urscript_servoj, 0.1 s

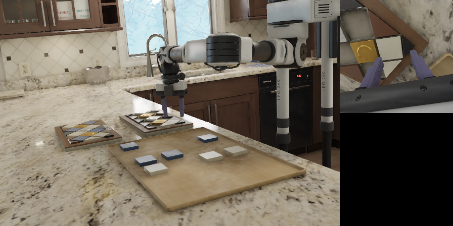R joints -21 97 90 120 84 86 37, 566 -267 56, 0 0 -100, -70 71 0, 54. Torso joints 690. Base. Camera 1201 925 348, -45 -87 -21, -88 48 -9
servoj([-0.3655, 1.6864, 1.5724, 2.0931, 1.4695, 1.5089, 0.6373])
rq_move(130)
set_torso([0.690])
set_base([0.000, 0.000, 0.0000])

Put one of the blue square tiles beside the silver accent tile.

servoj([-0.4826, 1.7015, 1.5517, 2.1642, 1.4500, 1.5107, 0.5589])
rq_move(116)
set_base([0.000, 0.000, 0.0001])
